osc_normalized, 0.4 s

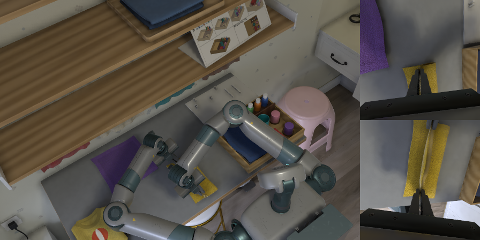R 388 128 31, 0 -37 -93, 0 -93 37, 4. L 590 124 29, 0 -37 -93, 0 -93 37, 4. Base. Camera -320 573 1588, 55 -30 -78, -57 -82 -8

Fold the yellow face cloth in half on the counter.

[0.000, 0.004, 0.002, 0.000, 0.000, 0.000, 0.71, 0.003, -0.001, 0.002, 0.000, 0.000, 0.000, 0.71, 0.000, 0.000, 0.000]
